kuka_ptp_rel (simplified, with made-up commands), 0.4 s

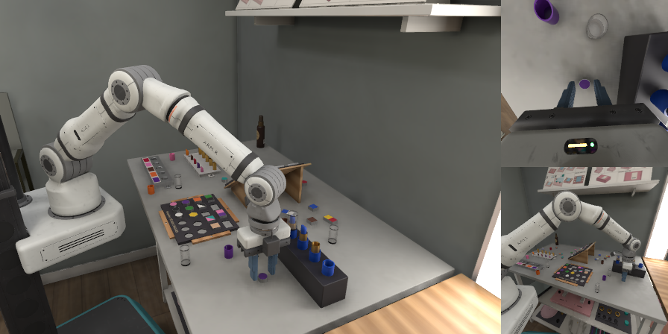R joints 72 48 74 0 58 -144, 262 -624 26, 0 0 -100, 95 -31 0, 36. Torso joints 438. Base. Camera -196 -1058 567, 63 66 -40, 72 -69 1

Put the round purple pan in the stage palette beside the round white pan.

PTP_REL {A1 -0.02, A2 0.56, A3 0.10, A4 0.00, A5 -0.63, A6 0.03}
GRIP(18.5)
